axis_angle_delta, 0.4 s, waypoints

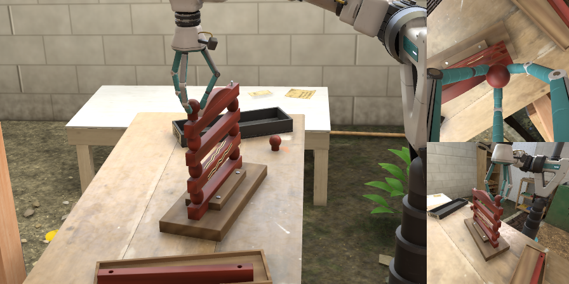R 570 -99 1056, 0 0 -100, 97 24 0, 30, tips 0 -21 198, 19 11 199, -19 11 199. Base. Camera 494 1457 1612, 2 -92 -39, -100 0 -4

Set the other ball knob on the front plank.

position: 0.1 0.0 0.3; rotation: 0.00 0.00 1.00 56.3; gripper: 4.0; thumb: 0.0 3.8 -1.6; index: -4.5 -2.7 -2.5; middle: 4.7 -2.8 -2.7
base: 0.0 0.0 0.0
